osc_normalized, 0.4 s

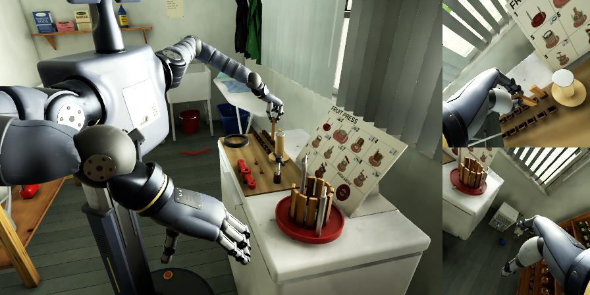R 430 -310 325, -1 0 -100, 87 50 -1, 96, tips 15 -12 123, 21 106 124, 4 106 125, -13 107 122, -28 104 102. L 366 645 172, 0 0 -100, -87 -49 0, 5, tips 14 -35 125, 25 -54 126, 6 -56 125, -10 -40 60, -21 -40 54. Base. Camera 579 -576 667, -33 82 -46, 93 35 -5

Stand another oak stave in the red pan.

[0.000, 0.000, 0.000, 0.000, 0.000, 0.000, -1.00, 0.000, 0.000, 0.000, 0.000, 0.000, 0.000, 0.000, 0.000, 0.000, 0.000, 0.000, 0.000, 0.000, 0.000, 0.000, -0.011, -0.478, 0.316, -0.001, -0.007, -0.256, 1.00, 0.000, 0.000, 0.000, 0.000, 0.000, 0.000, 0.000, 0.000, 0.000, 0.000, -0.006, -0.011, -0.002, -0.006, -0.012, 0.000, 0.000, 0.000]
